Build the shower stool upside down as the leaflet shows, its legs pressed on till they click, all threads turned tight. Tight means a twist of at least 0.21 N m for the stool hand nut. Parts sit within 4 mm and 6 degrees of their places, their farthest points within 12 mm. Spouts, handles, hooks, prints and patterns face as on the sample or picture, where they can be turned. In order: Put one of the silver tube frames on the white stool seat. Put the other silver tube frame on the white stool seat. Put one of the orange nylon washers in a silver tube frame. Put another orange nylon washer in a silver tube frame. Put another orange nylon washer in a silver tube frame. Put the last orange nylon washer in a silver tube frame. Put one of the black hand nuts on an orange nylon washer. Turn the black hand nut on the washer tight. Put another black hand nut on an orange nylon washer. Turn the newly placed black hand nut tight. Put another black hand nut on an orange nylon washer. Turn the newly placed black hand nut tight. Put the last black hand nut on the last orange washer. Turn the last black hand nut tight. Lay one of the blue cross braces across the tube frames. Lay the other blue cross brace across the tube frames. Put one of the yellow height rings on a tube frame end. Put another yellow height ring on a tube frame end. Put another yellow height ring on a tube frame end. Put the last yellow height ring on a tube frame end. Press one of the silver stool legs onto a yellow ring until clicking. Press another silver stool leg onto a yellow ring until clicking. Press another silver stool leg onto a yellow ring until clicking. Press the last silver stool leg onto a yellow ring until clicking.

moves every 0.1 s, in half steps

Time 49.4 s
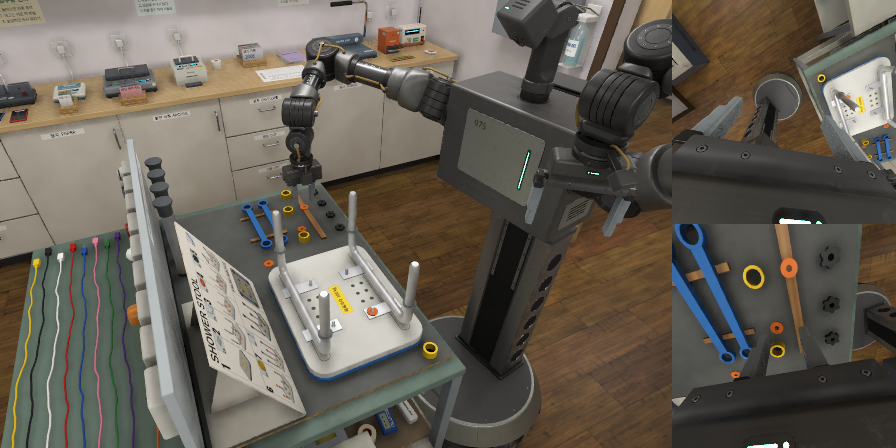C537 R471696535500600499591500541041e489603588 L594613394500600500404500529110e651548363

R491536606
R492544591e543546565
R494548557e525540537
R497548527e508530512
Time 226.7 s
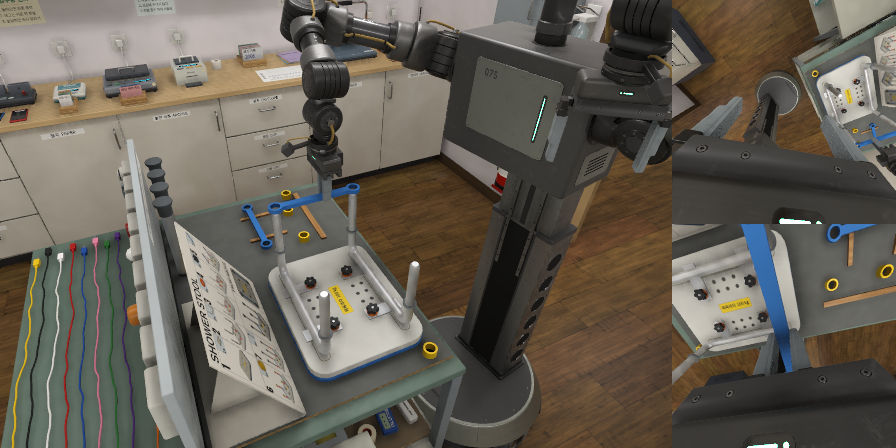C537 R490655479500600500460500592017e478561534 L594583394500600500404500529110e651518363

R499512499500498500500
R497516500
R500518500
R501518501
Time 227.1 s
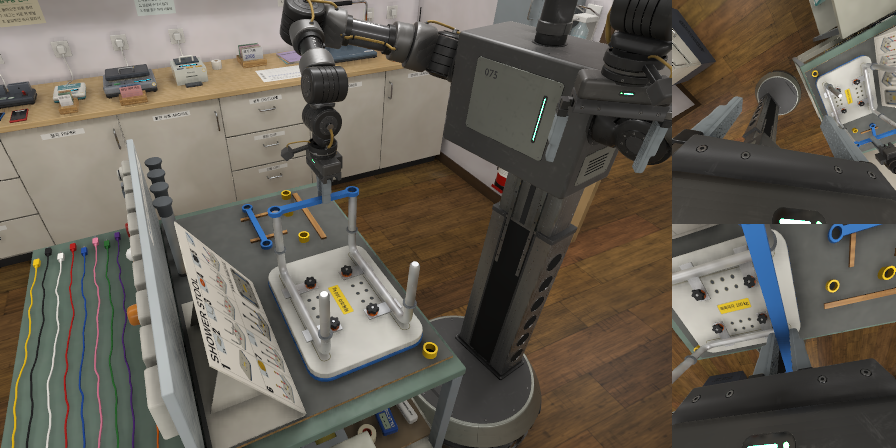C537 R490658479500600500459500591017e477563533 L594583394500600500404500529110e651518363

R503518500
R500512500
hold
R500500500
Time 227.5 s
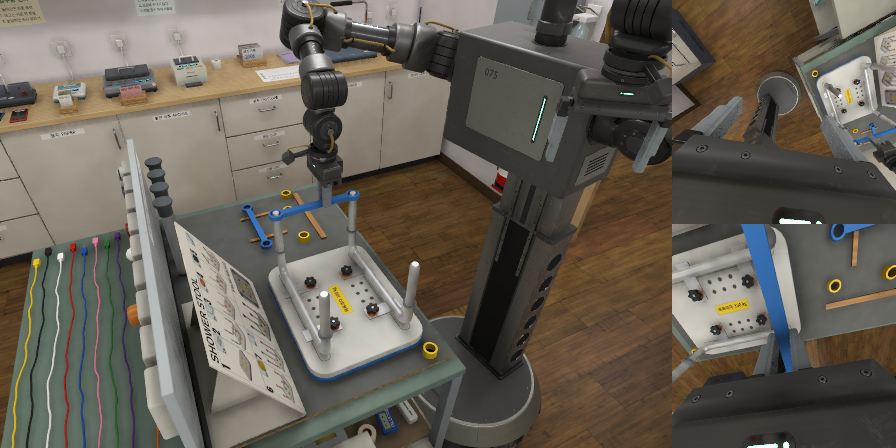C537 R490660479500600500459500591017e477565533 L594583394500600500404500529110e651518363

hold
hold
R500522500
R500546500e494528492
R500566500e492542488
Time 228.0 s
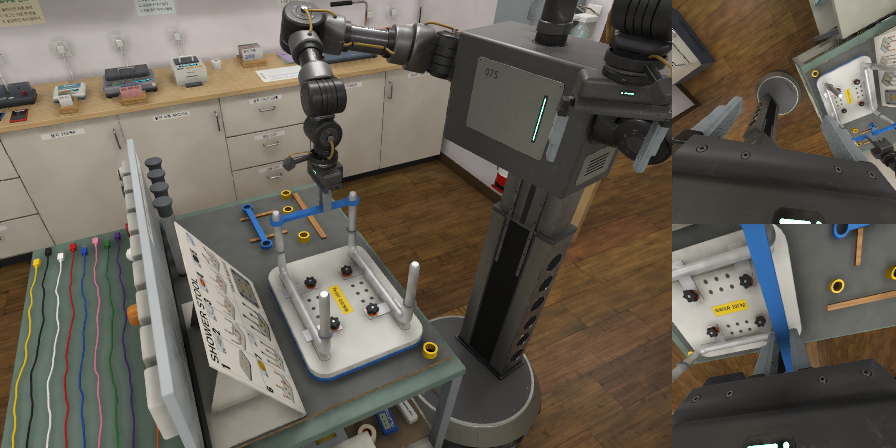C537 R490666480501600500459500591017e476568532 L594583394500600500404500529110e651518363

R499572499e492546488
R499576499499500501500e495552485
R500574500
R500562500
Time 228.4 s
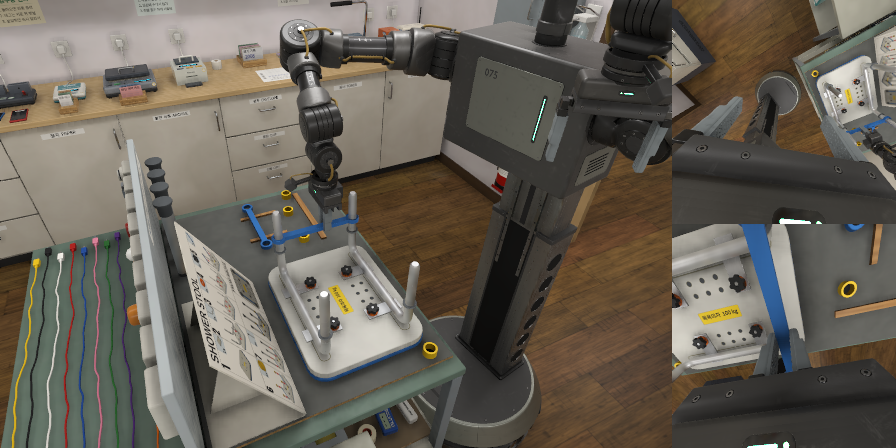C537 R490681479500600500459500591017e475578529 L594583394500600500404500529110e651519363

R500546500
R500530500
R500520500
R500510500
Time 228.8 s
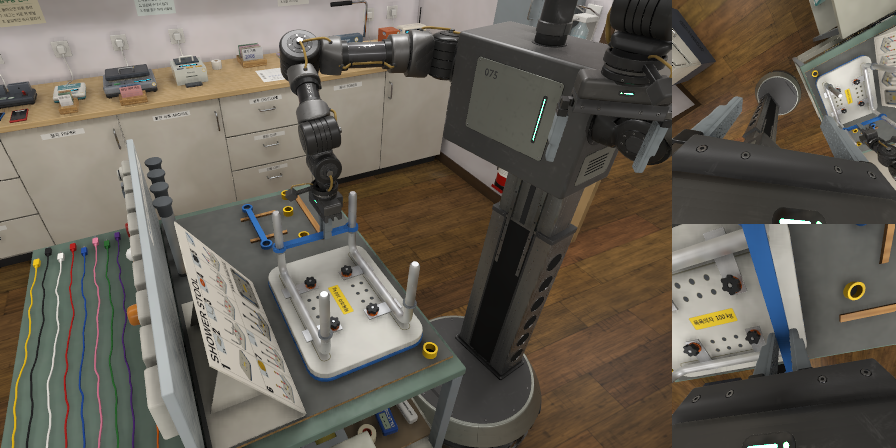C537 R490687479500600500459500591017e475583528 L594583394500600500404500529110e651518363

hold
hold
R500500500500500500513
hold
hold
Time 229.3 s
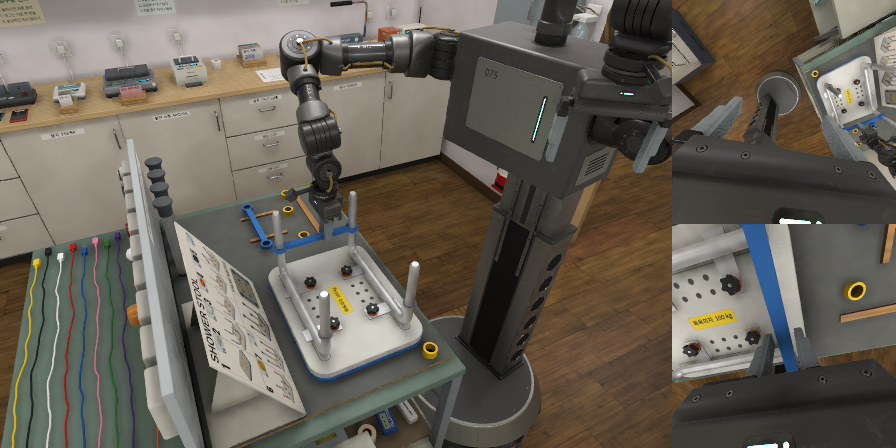C537 R490687479500600500459500591030e475583528 L594583394500600500404500529110e651518363

hold
R500496500
R500480500500502500500
R499460501500504500504
R493446504500514500500
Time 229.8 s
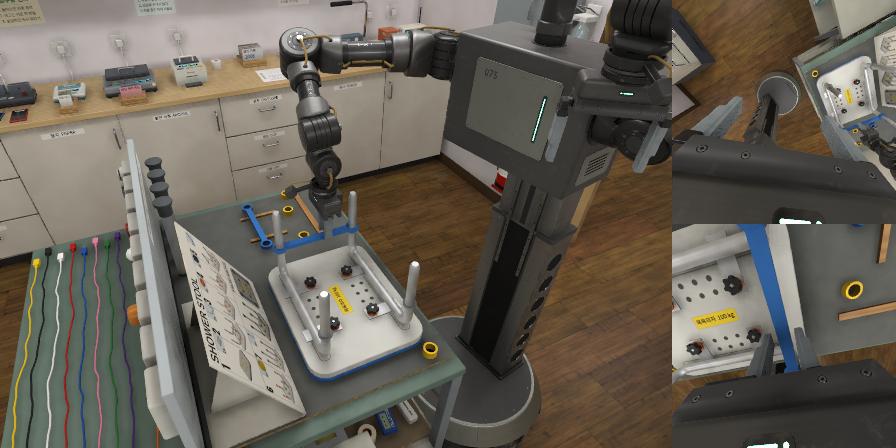C537 R490683479500600500460500592030e475581529 L594583394500600500404500529110e651518363

R486444512500526500500
R471450522500536500500
R459456533500540500500
R449468540500542500500e502474551
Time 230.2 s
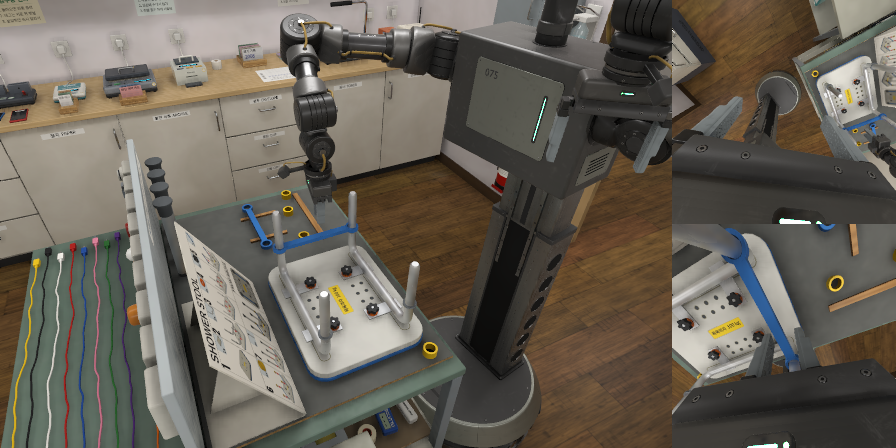C537 R485673483500600500480500598030e475575536 L594583394500600500404500529110e651518363

R444480543500542500500
R441492546500542500500
R442500544500542500500
R442508544500542500500
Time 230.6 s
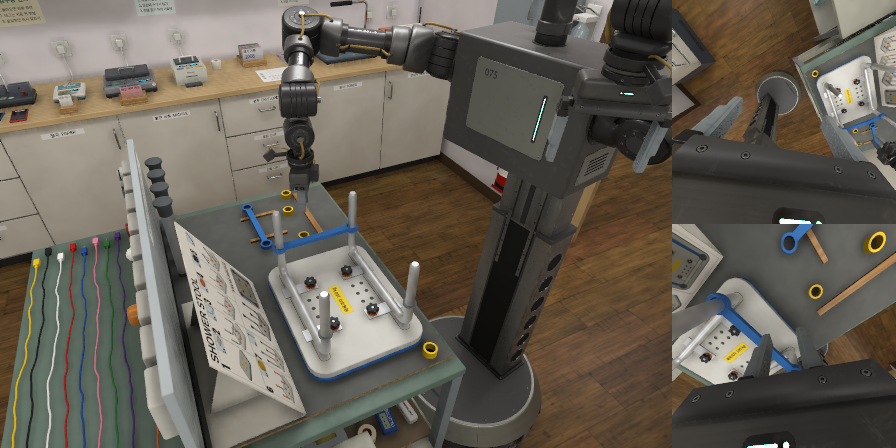C537 R473671492500600499510501600034e476573546 L594583394500600500404500529110e651518363

R442512544501542501500
R442514544501540501500
R442516544500542500500
R445520544500542500500
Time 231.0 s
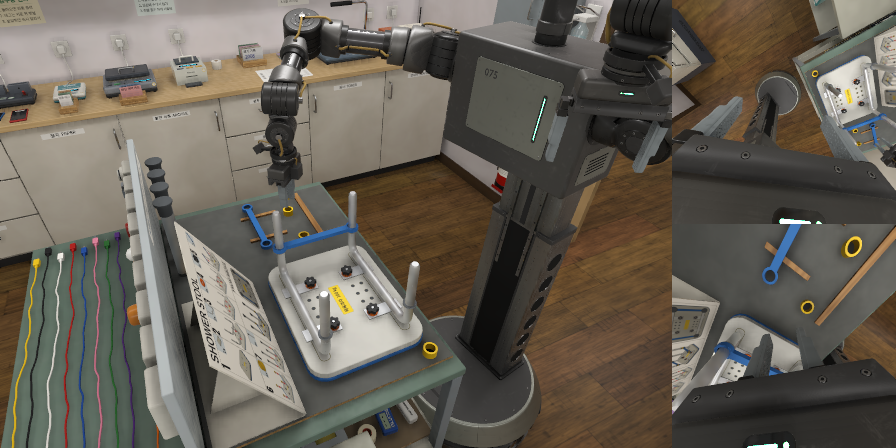C537 R462673501500600500537500593034e476576553 L594583394500600500404500529110e651518363

R444522543500542500500
R444522543500540500500e502512515
R444522543500542500500
R445524544501542501500
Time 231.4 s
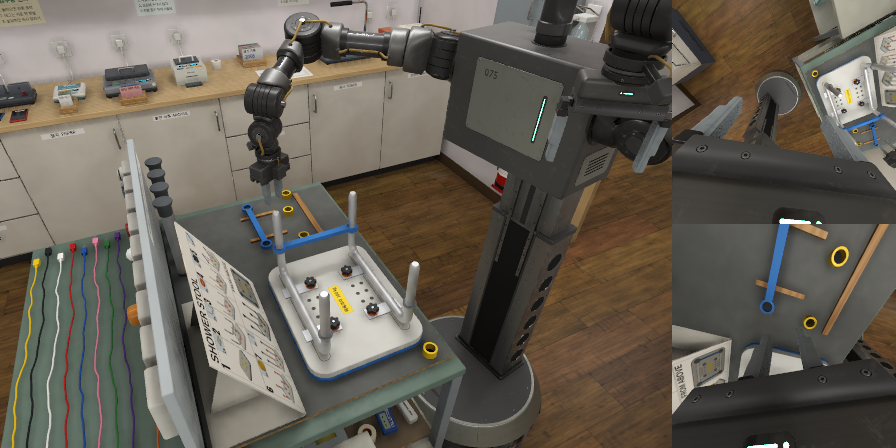C537 R451678509501600500562500578034e476579557 L594583394500600500404500529110e651519363

R445526542501542501500
R446530540501540501500
R449534540499540501500
R456538536499540501500
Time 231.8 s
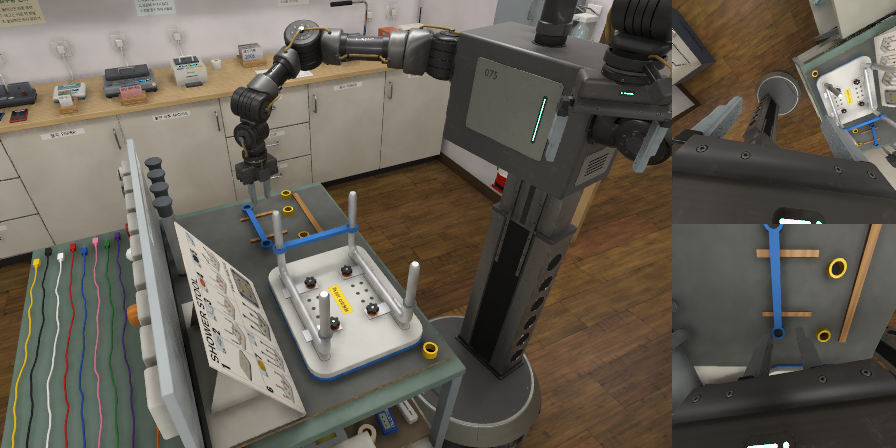C537 R440684518500600500582500558034e476585557 L594583394500600500404500529110e651519364

R466542528500536500500
R481546515501524501500
R493542504
R499526499
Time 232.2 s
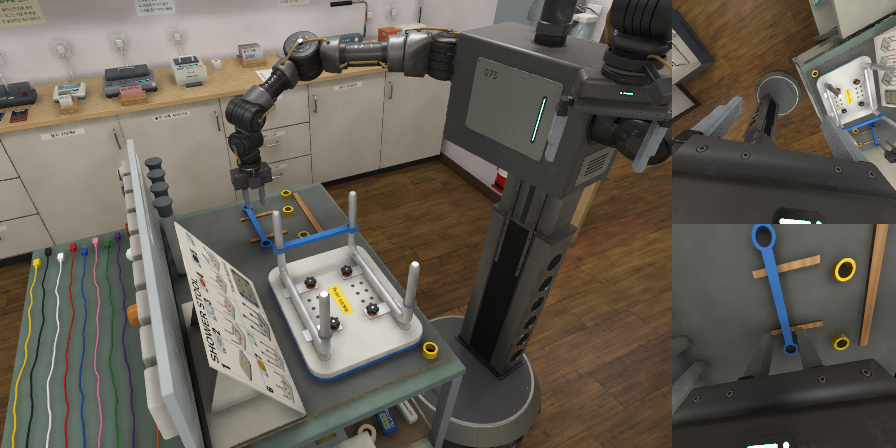C537 R435692521500600500591500543034e476591555 L594583394500600500404500529110e651519364

R499510499500500500500
hold
hold
hold
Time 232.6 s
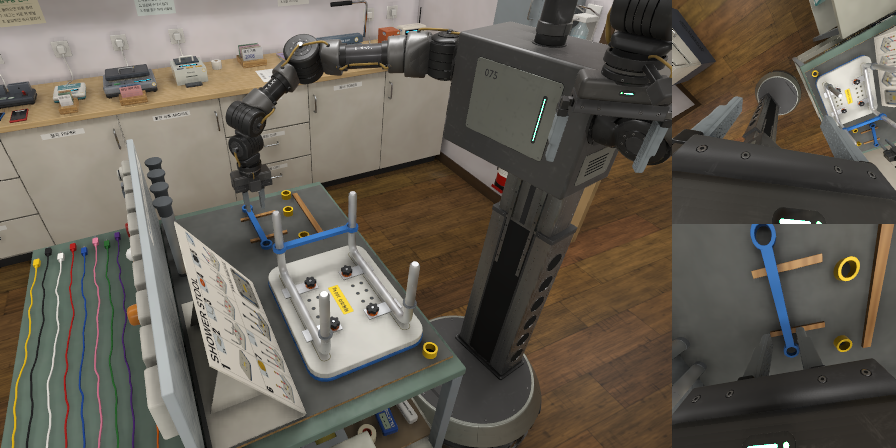C537 R435694521500600500591500542034e476592555 L594583394500600500404500529110e651519363

R500528500
R501558499
R501584499
R500586497e504552466
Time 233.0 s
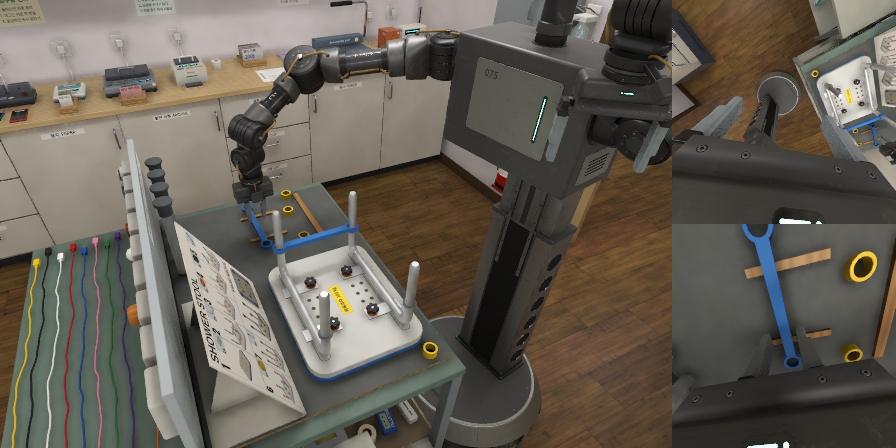C537 R435705521500600500591500542034e476599551 L594583394500600500404500529110e651519364

R500574497
R499554499
R500528500
R501510501
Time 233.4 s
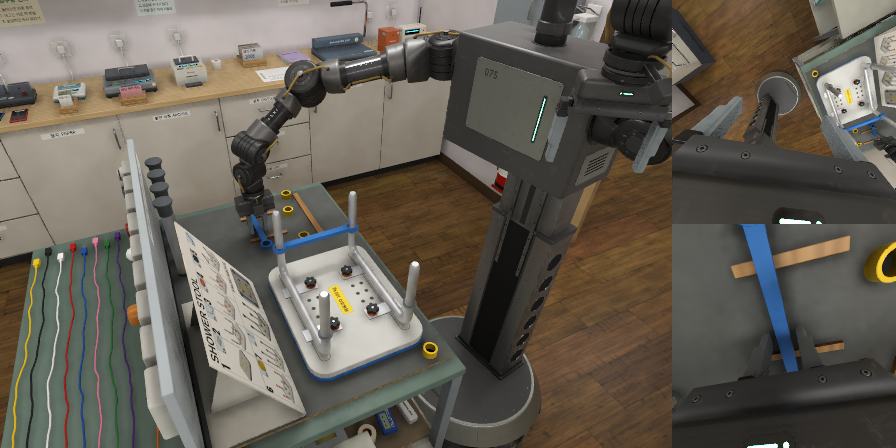C537 R435715521500600500590500543034e477606546 L594583394500600500404500529110e651518363

hold
R500500500499500501466
hold
R500500500500500500500
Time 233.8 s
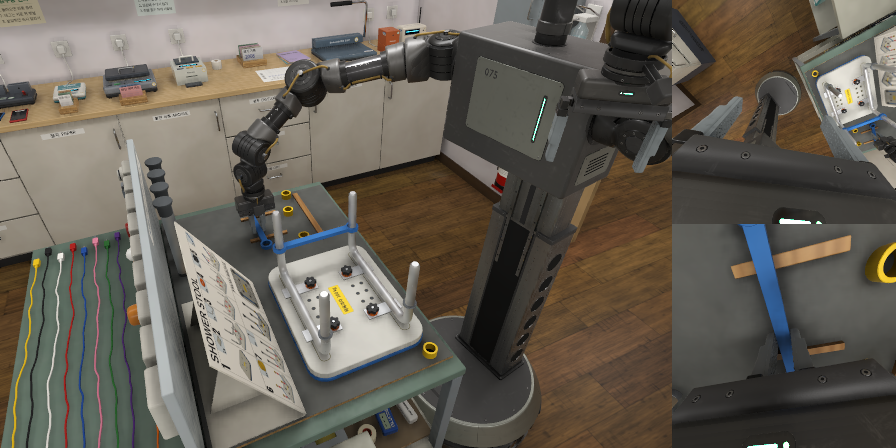C537 R435715521500600500591501543017e477606547 L594583394500600500404500529110e651518363

hold
hold
hold
R501476499
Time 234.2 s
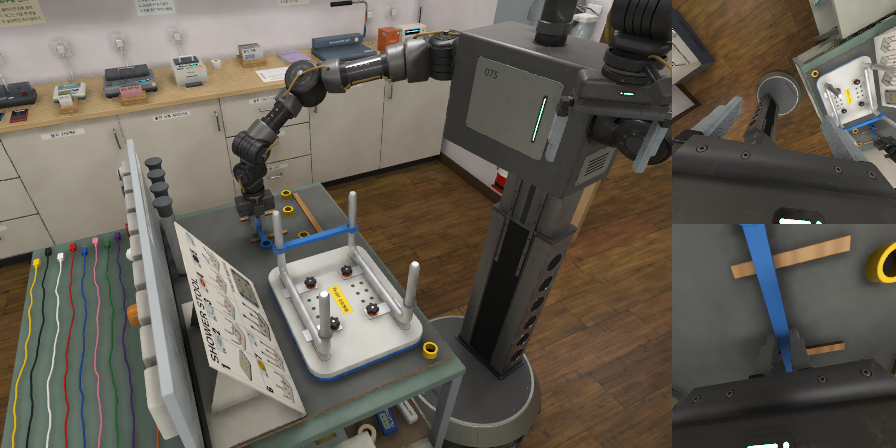C537 R435715521500600500590500543017e477606547 L594583394500600500404500529110e651518363

R507450496500496500500
R522428482500486500500
R544420470500476500500
R561416455500470500500
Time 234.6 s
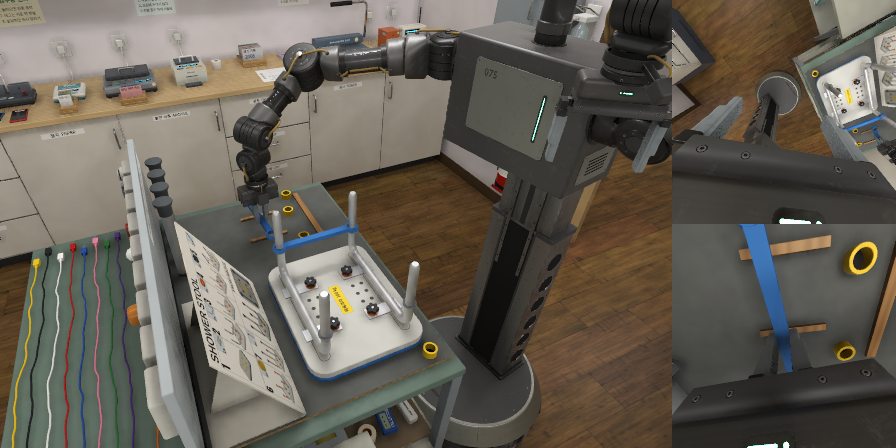C537 R441701517499600500585501552017e476597552 L594583394500600500404500529110e651518363

R570418451501468499500
R575420446501468499500e496442504
R576424445501468499500e497442494
R577426443501468499500
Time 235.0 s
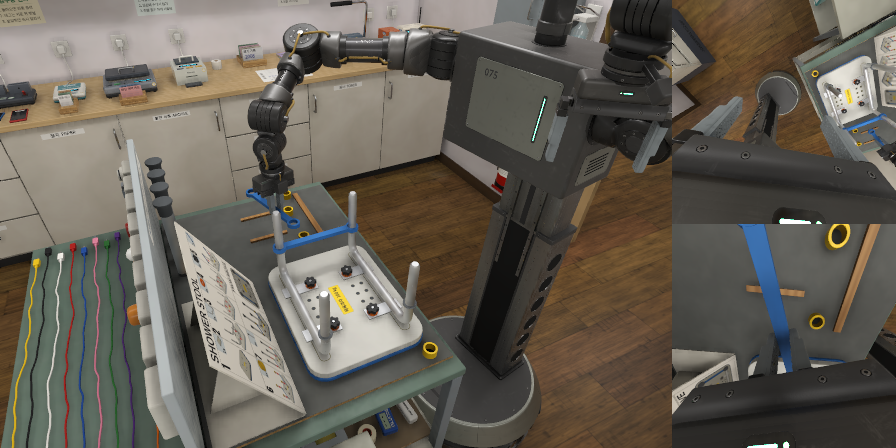C537 R455685506499600500572501569017e476586555 L594583394500600500404500529110e651518363

R577428443500466497500
R579428442499466499500
R577430441500468500500
R577432438501468499500
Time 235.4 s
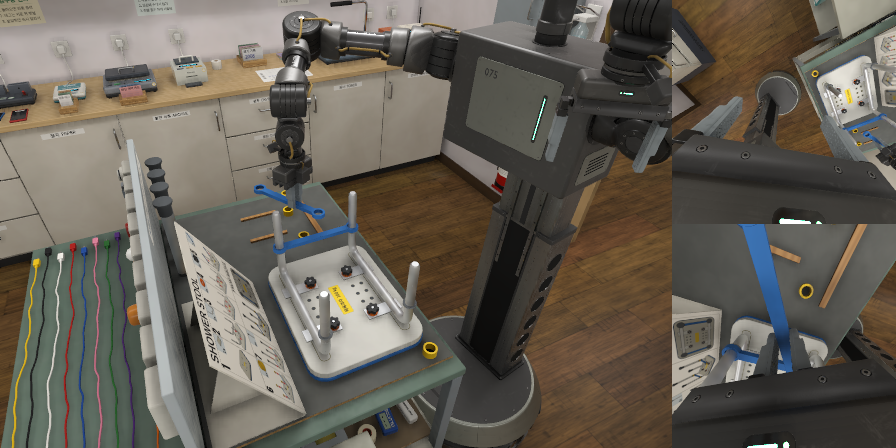C537 R470671495499600500555501584017e476577551 L594583394500600500404500529110e651518363

R577434432501468499500
R575438428501468499500e502456433
R574442424500468500500e506454423
R571448421501468499500e511452415
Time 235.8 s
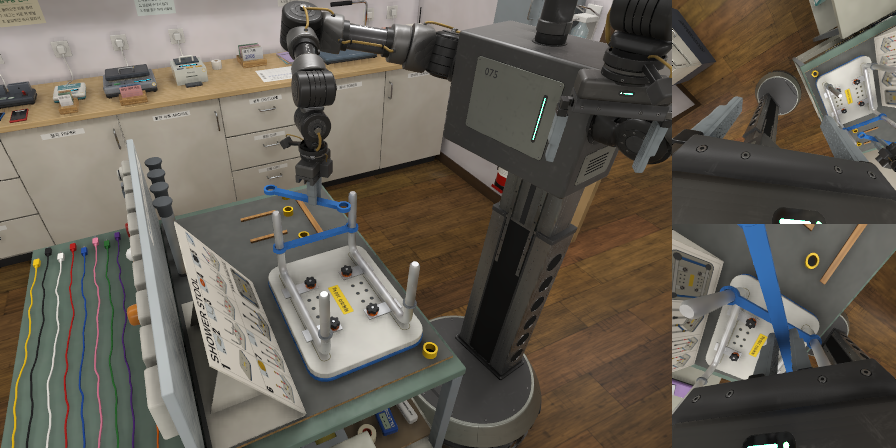C537 R485659481499600500535500594017e476568538 L594583394500600500404500529110e651518363

R571450415500468497500e521440407
R566456411499468499500e528442403
R565460407500468500500
R560468403500468500500
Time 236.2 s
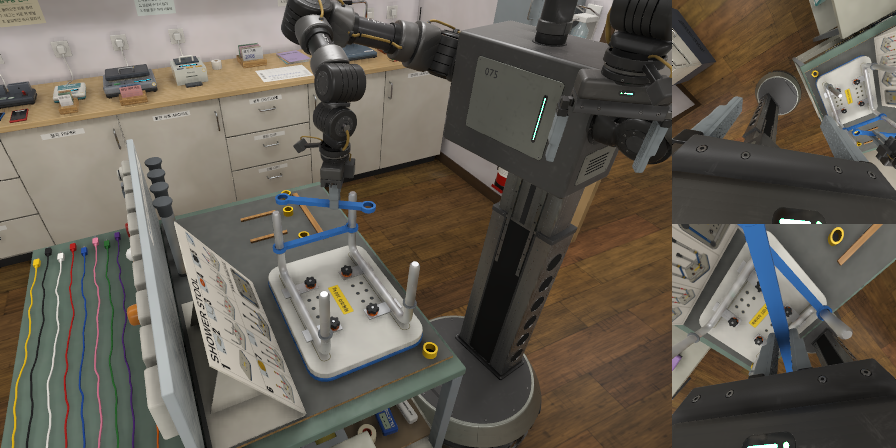C537 R498651463500600500513500599017e481558519 L594583394500600500404500529110e651518363

R557474398500468500500
R551482395499468499500
R550486391499468499500
R547492391500468500500e556492399
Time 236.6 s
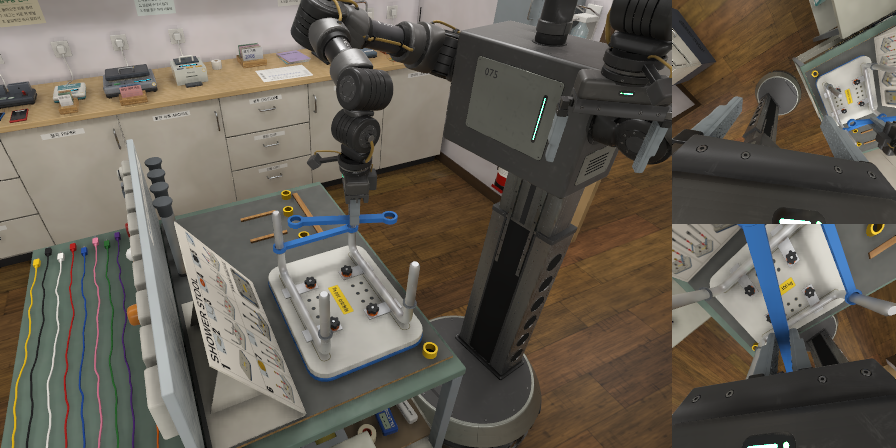C537 R508647442500600500491500600017e489556499 L594583394500600500404500529110e651518363

R546496389499468501500e564494399
R544498388499466501500
R544502391499468501500
R540514401500470500500
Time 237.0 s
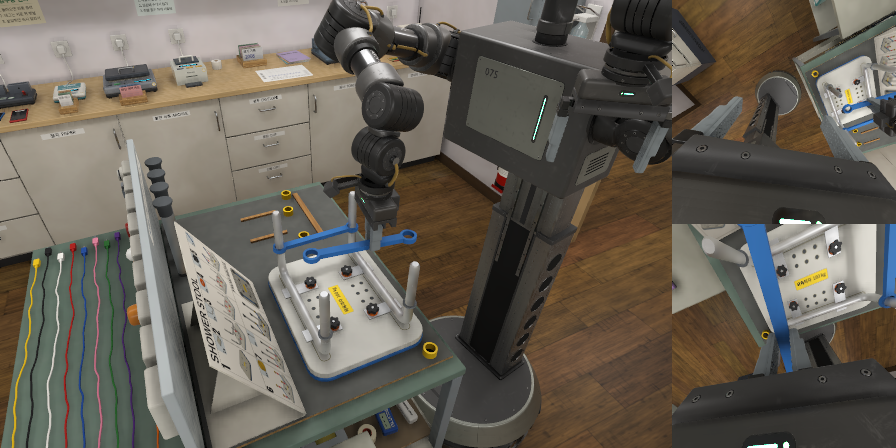C537 R517648420500600500469500595017e502556479 L594583394500600500404500529110e651518363

R534526417500474500500
R519534450497484500500
R508536477497492500500
R499526499
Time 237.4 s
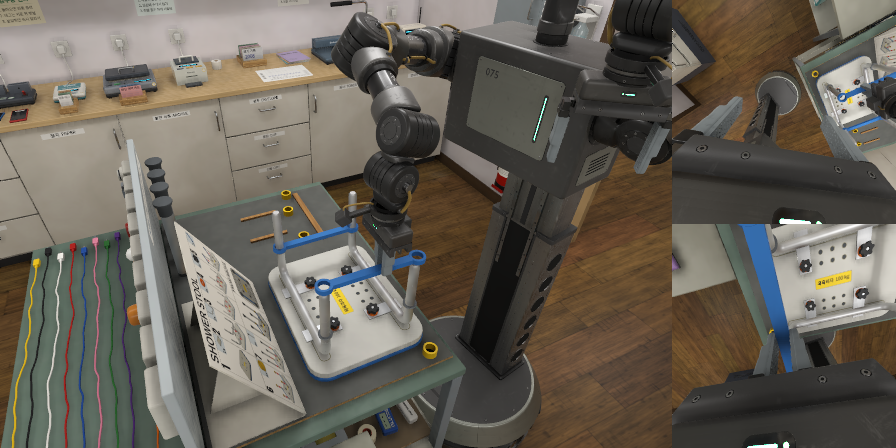C537 R521654411500600500460500591017e511561468 L594583394500600500404500529110e651518363

R497512503
R499502501
hold
hold
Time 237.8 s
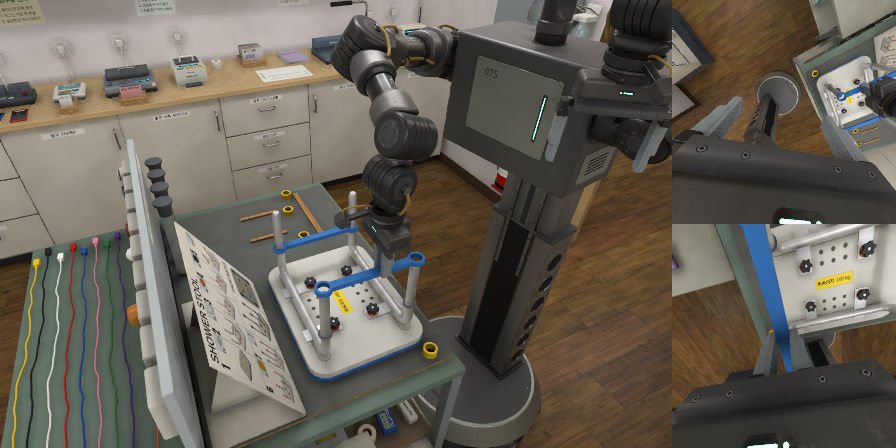C537 R521655411500600500460500591017e511562468 L594583394500600500404500529110e651518363

R500500500
hold
hold
hold
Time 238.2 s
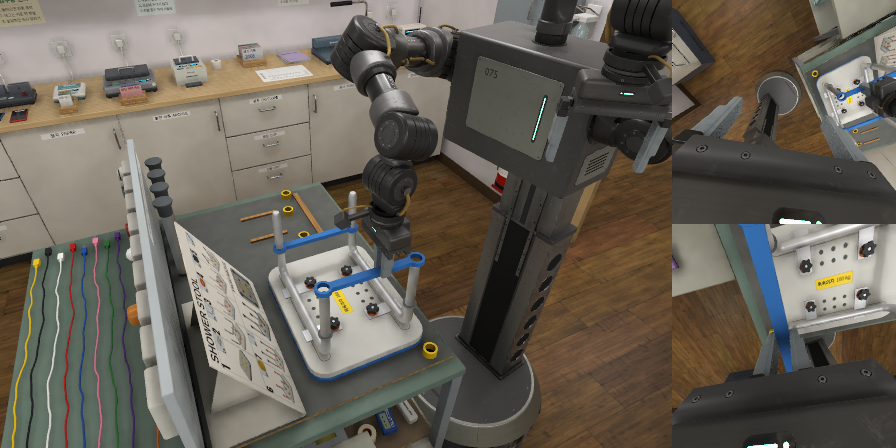C537 R520655411500600500460500592017e511562468 L594583394500600500404500529110e651518363

R501506501
R501512501
R501516501
R500516500
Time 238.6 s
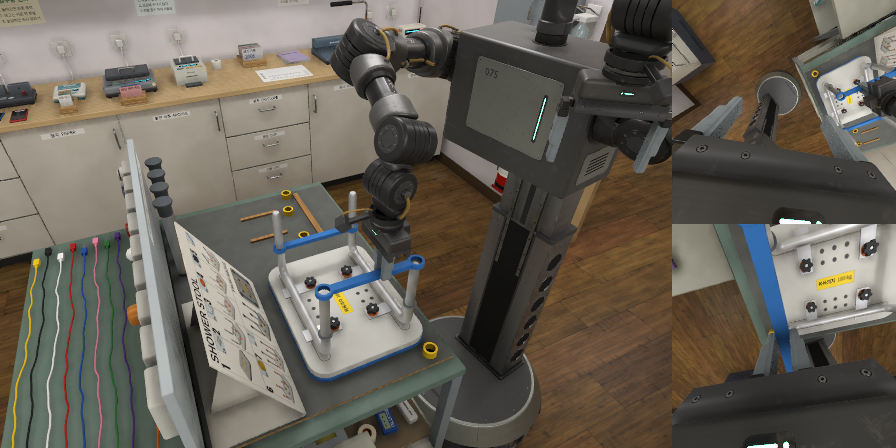C537 R521657411500600500460500592017e510564468 L594583394500600500404500529110e651518363

R500518500
R499518501
R500512500
hold
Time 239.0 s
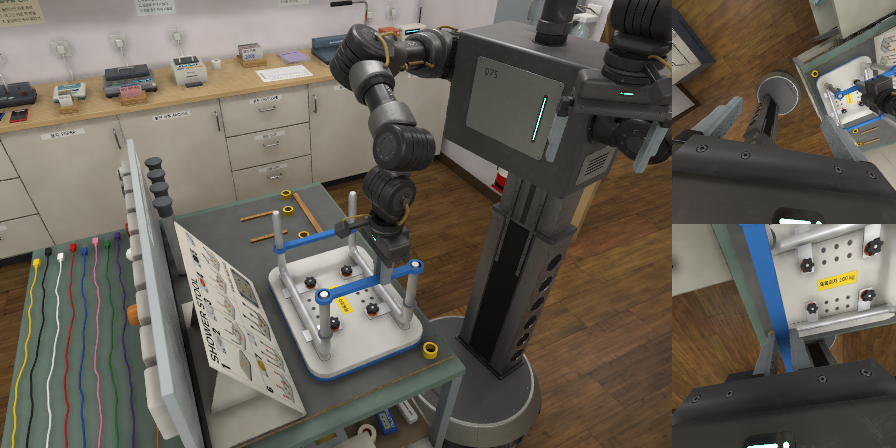C537 R521660411500600500460500592017e510566467 L594583394500600500404500529110e651518363

R500500500
hold
hold
R500522500
R500544500
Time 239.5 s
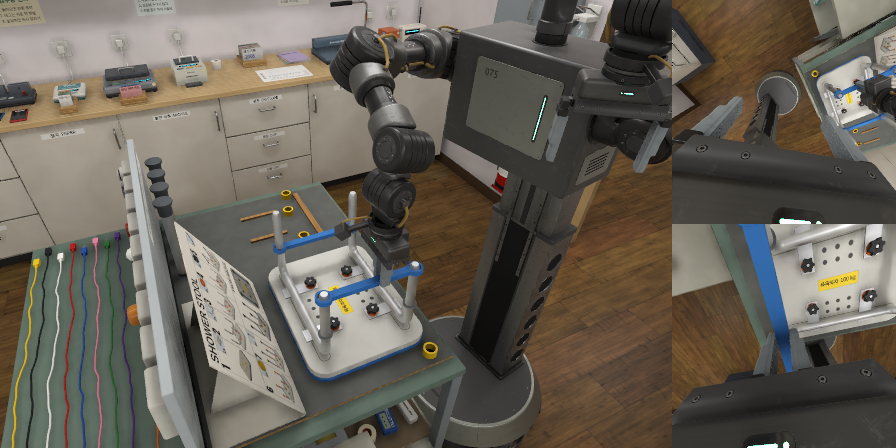C537 R521663411500600500460500592017e510567467 L594583394500600500404500529110e651518363

R501564501
R499572501
R499578501
R500574500
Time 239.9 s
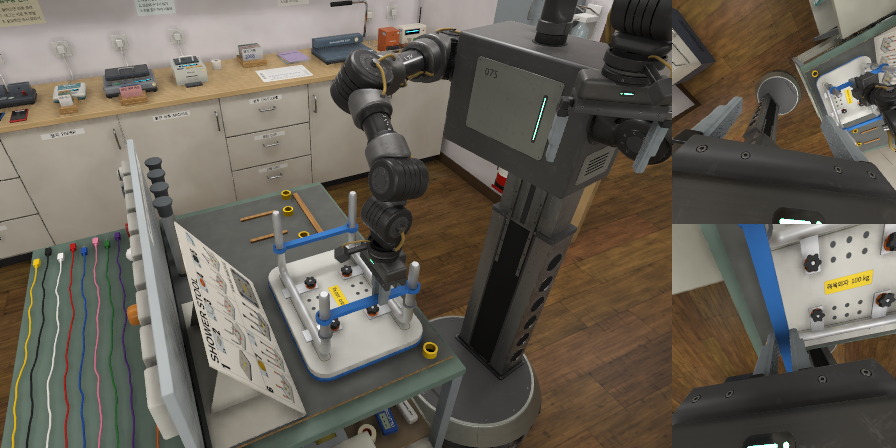C537 R520677411500600500460500591017e510577465 L594583394500600500404500529110e651518363

R501562501
R500546500
R500530500
R500520500500498500500
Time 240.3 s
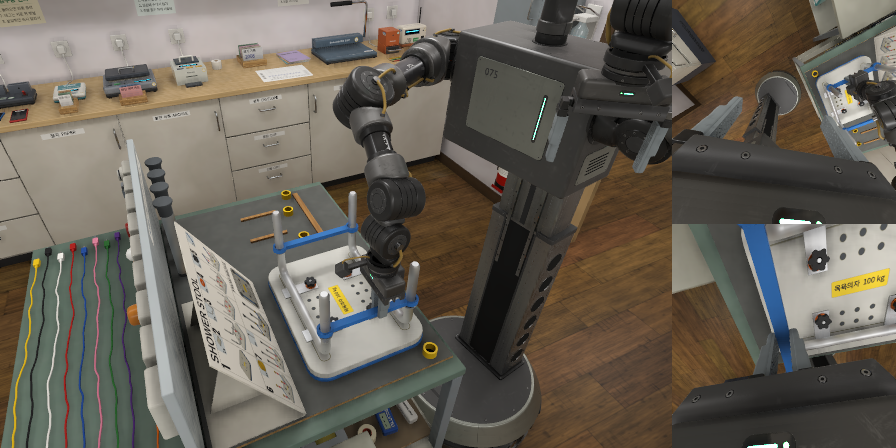C537 R521686411500600500460500591017e511585464 L594583394500600500404500529110e651518363

R500510500e500516503
hold
hold
hold
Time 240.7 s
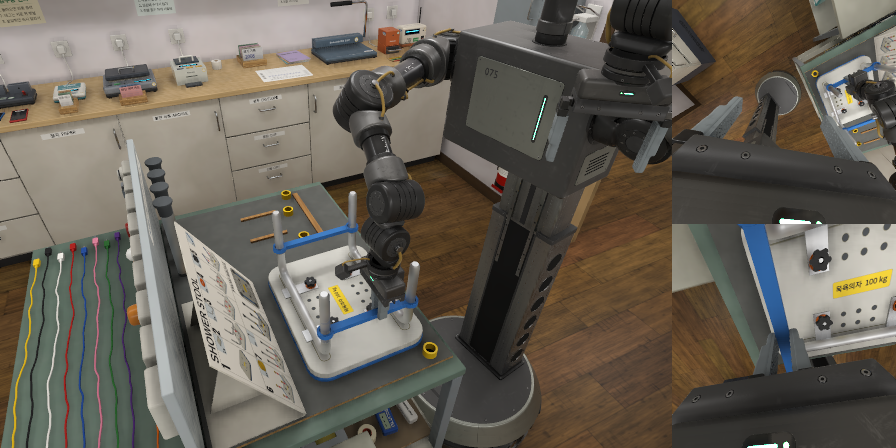C537 R521687411500600500459500591017e511587464 L594583394500600500404500529110e651518363

R499500501500500500513 L493526502504496498460
R499496501 L483556503507490498460
R499476501 L473588502511486497460
R497454506 L466604501514482497460e452552452
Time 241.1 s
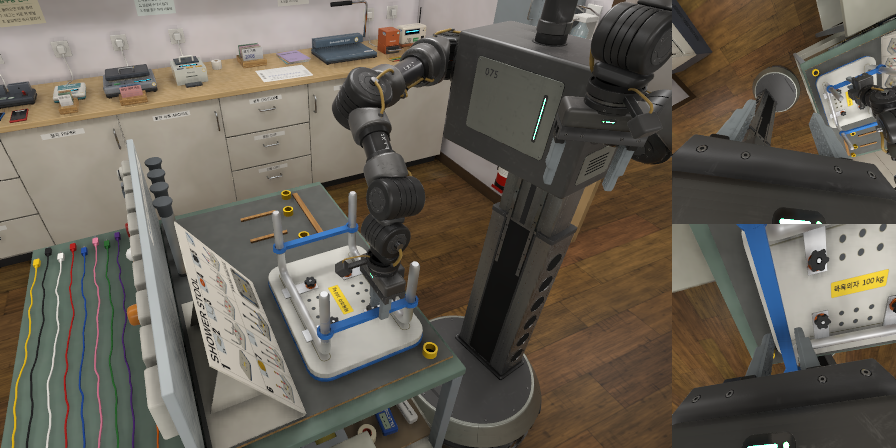C537 R520684411500600500459500591030e510586464 L590595394502600505403501523068e646523358

R486442530 L465614503517480497471e450560451
R472444562 L465614505517480499500e449564452
R459454591 L465614508517482499500e447570454
R451466605 L463614507517480499500e449574458
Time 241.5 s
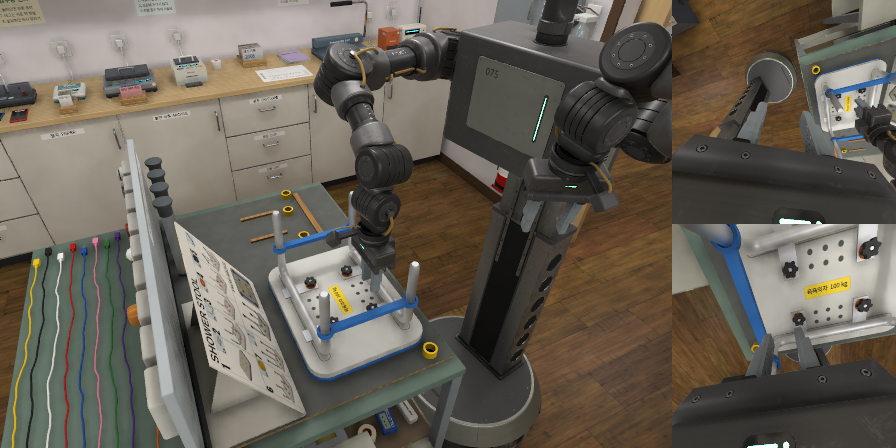C537 R515674424500600499459500591030e501576474 L584618395502598517400501510047e635535349

R449478611 L462614506517480499500
R449482611 L462614503516480501500
R451484608 L463614501516480501500
R453484609e451474599 L465612503516480504500e469586474
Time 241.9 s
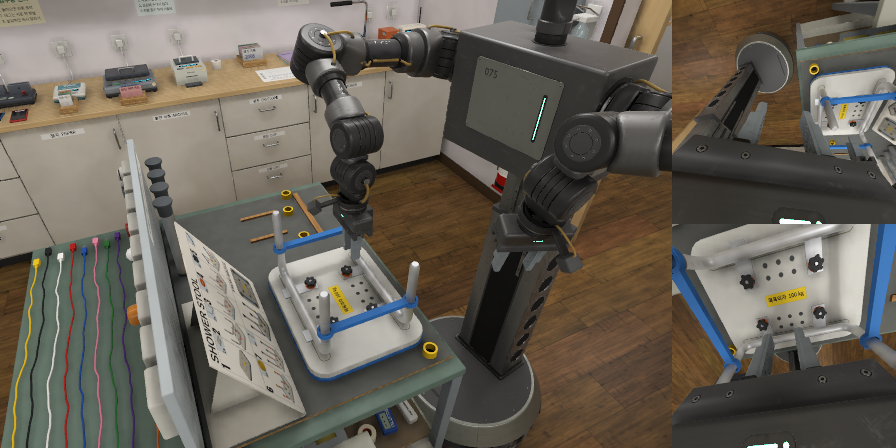C537 R505670446500600499459501591030e487572494 L576641396500596529400501496047e625552342

R452482611 L465612503516480504500
R450482612 L462614503516480504500
R449482611 L462614503516480504500
R449484611 L460614501516480504500
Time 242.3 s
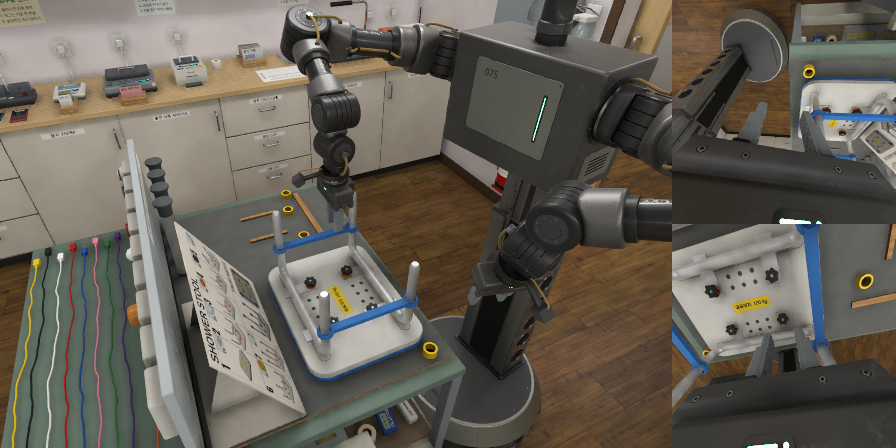C537 R495667467500600499459501591030e479567515 L569663397494592539401501483047e620570338

R449482611e483480615 L460614501516480504500e483590495
R453482606e491480612 L460616501516480507500e483588498
R461484589 L462616503514480508500
R471488569 L462614506514480508500
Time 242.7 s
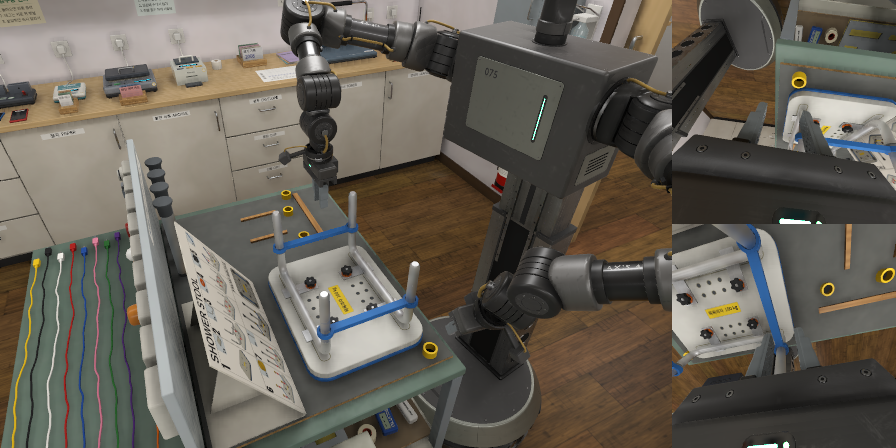C537 R486664487500600499459501591030e477564538 L561685398486587547405501470047e616588338

R484492537 L462612508516482507500
R493496513 L464608513513482507500
L470588518509486505500
L478562523504492504500
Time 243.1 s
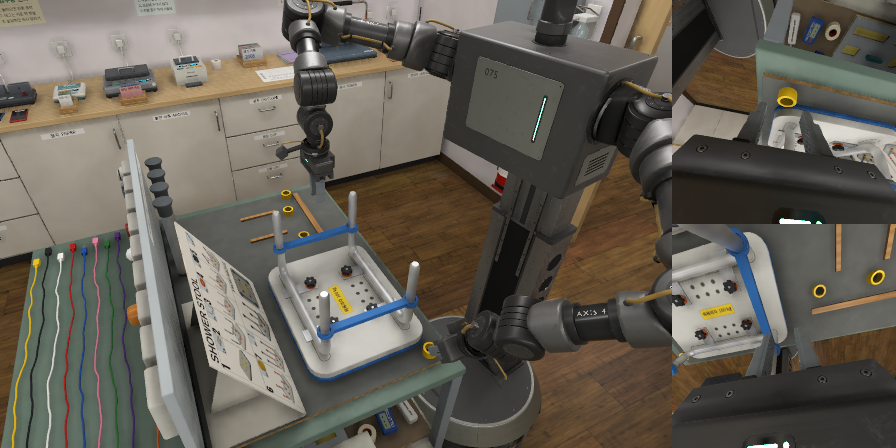C537 R485663490500600500459500591030e477564543 L555705401478582552408501460047e613605341

L486532517
hold
L499500501
hold
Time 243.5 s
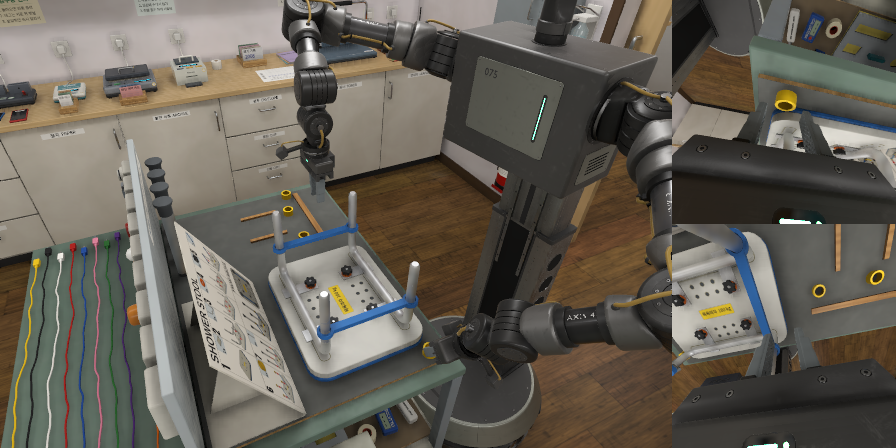C537 R485663490500600500459500591030e477564543 L554707403477582552408500460047e611609342

hold
hold
L495518506
L489534515
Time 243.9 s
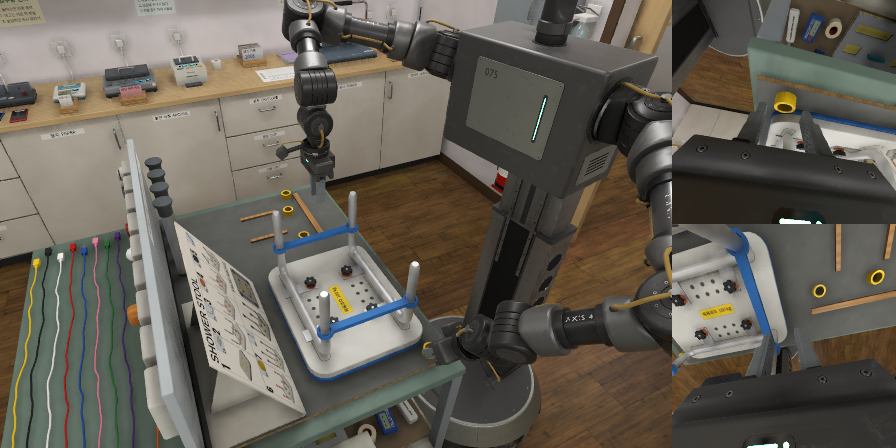C537 R485663490500600500459500591030e477564543 L553709403477582552408500460047e611610343

L487544520
L488536519
L492524514
hold
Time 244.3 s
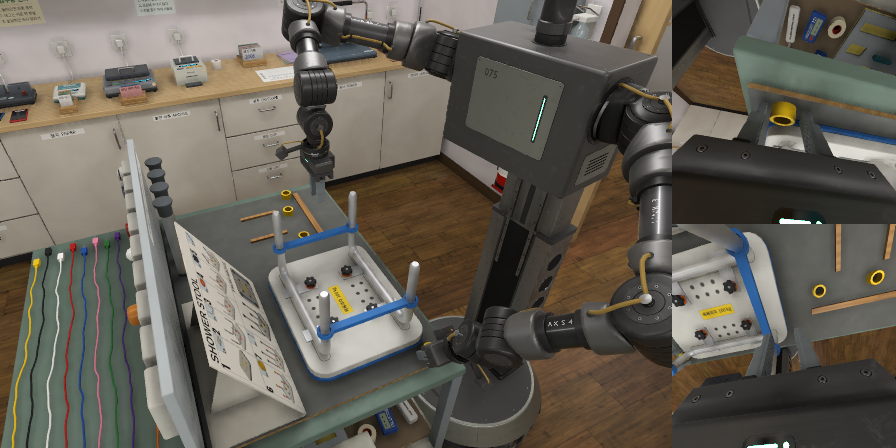C537 R485663490500600500459500591030e477564543 L551716407477582552408500460047e607616346

hold
L503498500501498501460
L503500500501500501460
L500500500500500500460
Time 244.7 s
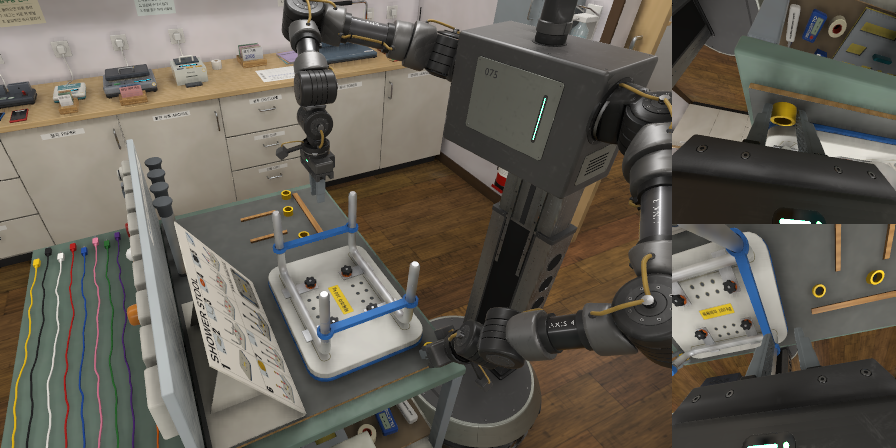C537 R485663490500600500459500591030e477564543 L552716407476582553409500459032e607616346

L499500501500500500467
hold
L500500500
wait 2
L500470500e497472492
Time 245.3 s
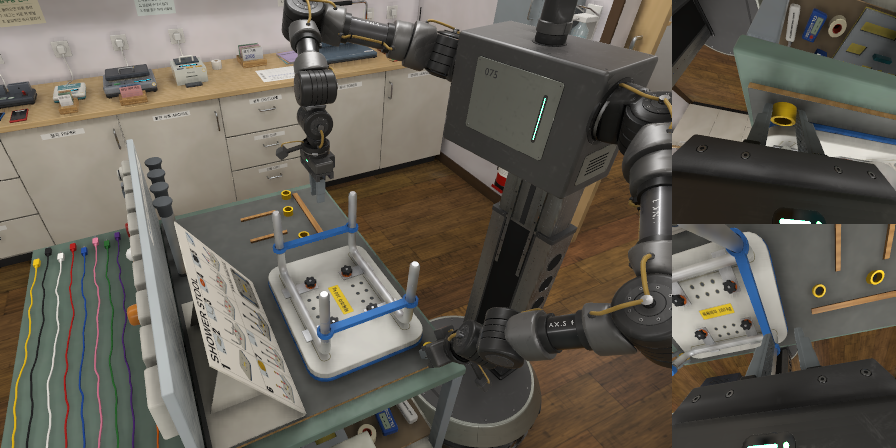C537 R485663490500600500459500591030e477564543 L551716407476582553409500459032e607616346

L500436500e502450483
L500402500e511434477
L501386501
L500374500
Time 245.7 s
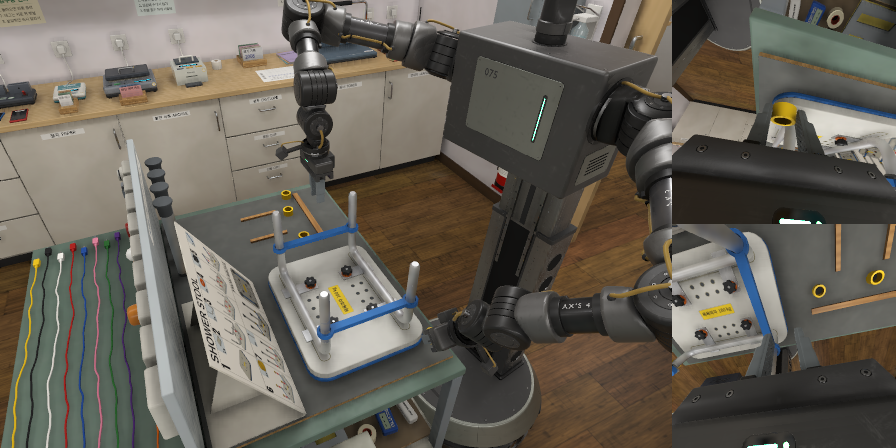C537 R485663490500600500459500591030e477564543 L551699407476582552409499459032e609604342

L499374501
L497376503
L496376504
L493374507e510414495
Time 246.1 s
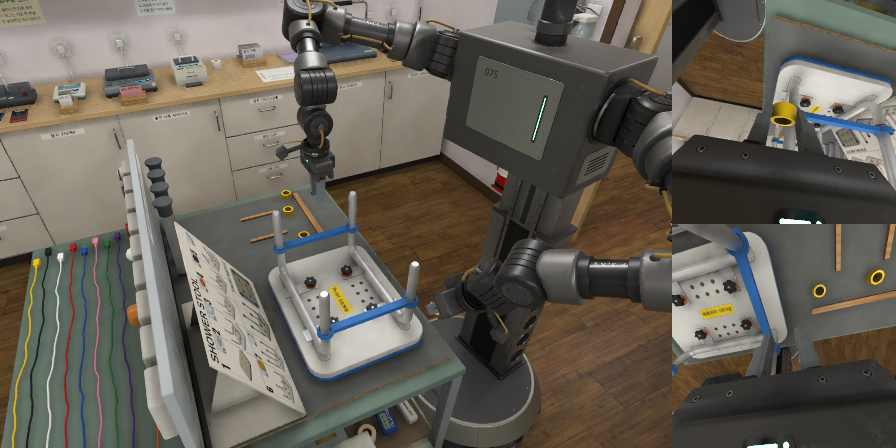C537 R485663490500600500459500591030e477564543 L551674407476582552409500459032e613589339

L488376513e500416503
L474386528e478420512
L456400541e455436521
L447440551
